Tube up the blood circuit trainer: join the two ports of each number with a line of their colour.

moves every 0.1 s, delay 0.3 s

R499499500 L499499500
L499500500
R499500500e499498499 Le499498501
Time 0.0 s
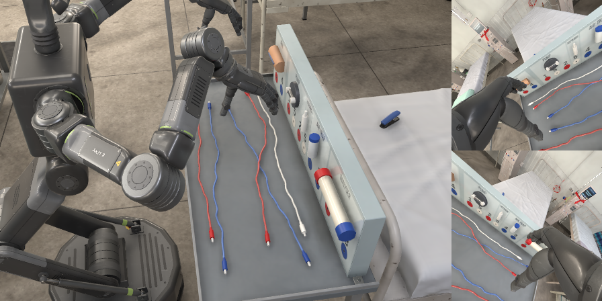C543 R514677473500600500598500521096t515488623i521606624m504606625r487607622l472604602e466665402 L496681571500600500402500479096t515512623i521394624m504394625r487393622l472396602e430661627

Re498496498 Le498496502
Re496493497 Le497493502
Re495491497 Le496492502
Re494489495 Le496491502
Re494488496 L499501501e495491502
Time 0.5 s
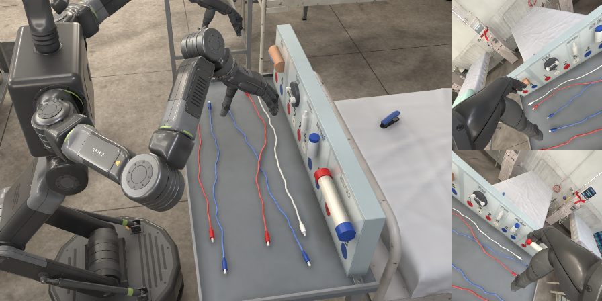C543 R514677473500600500598500521096t515488623i521606624m504606625r487607622l472604602e465664401 L496682571500600500402500479096t515512623i521394624m504394625r487393622l472396602e430660627

Re494488496 Le496490502
Re494485496 Le495486502
Re494485496 Le496487502
Re495487496 L498500500e496488502
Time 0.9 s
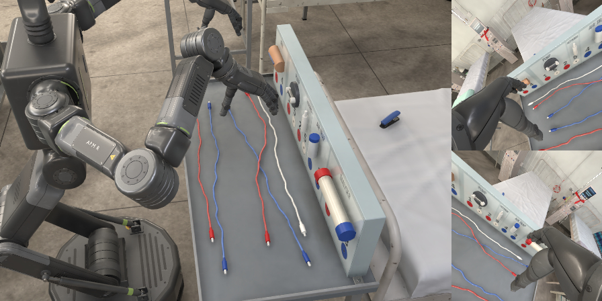C543 R514677473500600500598500521096t515488623i521606624m504606625r487607622l472604602e463660400 L496682571500600500402500479096t515512623i521394624m504394625r487393622l472396602e429657628

Re496488497 L498499500e497489502
R498499500e496489497 Le498490501
Re497490498 Le498492501
R499498501e498492498 L499498500e499494501
